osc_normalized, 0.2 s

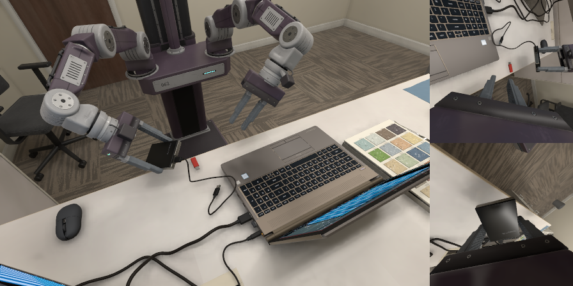R 584 -218 104, 20 66 -73, -79 55 28, 84. L 582 24 127, 1 -63 -78, -45 -70 55, 31. Camera 1038 -205 555, -67 22 -71, 38 92 -8

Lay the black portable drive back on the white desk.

[0.031, -0.113, -0.065, -0.161, 0.008, -0.024, -0.33, 0.000, 0.050, -0.072, 0.320, -0.109, 0.123, 0.43]
